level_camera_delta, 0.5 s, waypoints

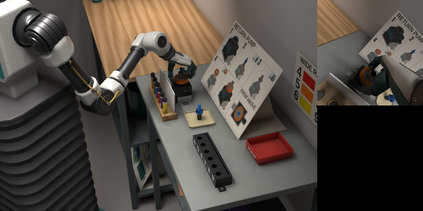R 32 999 1606, -1 100 1, 92 0 39, 61, tips 15 9 124, 23 85 126, 6 85 126, -10 40 64, -22 39 59. Base. Camera 1098, -3 58 82, 100 6 0

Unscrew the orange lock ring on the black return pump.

R500501501498622501497t500503500i500498500m500498500r500500502l500500500 B500500500
